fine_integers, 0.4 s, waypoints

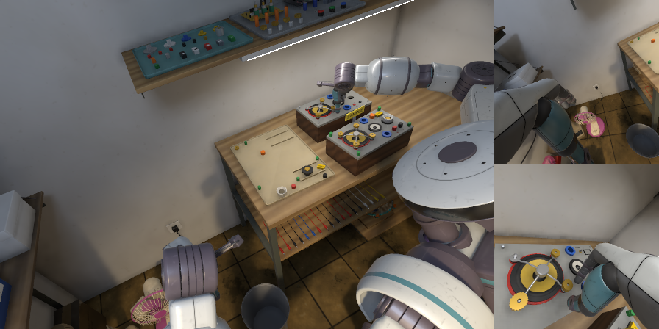R 746 -534 141, 1 0 -100, 45 -89 0, 16, tips 21 33 154, 23 84 155, 9 54 93. L 511 455 294, 0 0 -100, -100 0 0, 119, tips 21 14 152, 30 -130 154, 6 -130 154. Base. Camera 130 503 944, 59 -42 -69, -69 -71 -16
74563,-53446,14095,30550,7215,143,1574,2143,3287,15359,2277,8371,15475,861,5429,9294,51086,45505,29381,-22206,22211,-12,11900,2137,1351,15194,2994,-12959,15360,580,-13011,15448,0,0,0

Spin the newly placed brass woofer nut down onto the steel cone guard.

77765,-51282,14048,30556,7221,68,1517,2123,3310,15305,2221,8306,15531,859,5428,9304,51292,45605,29258,-22218,22216,6,11900,2137,1351,15194,2994,-12957,15361,580,-13009,15449,5,8,9
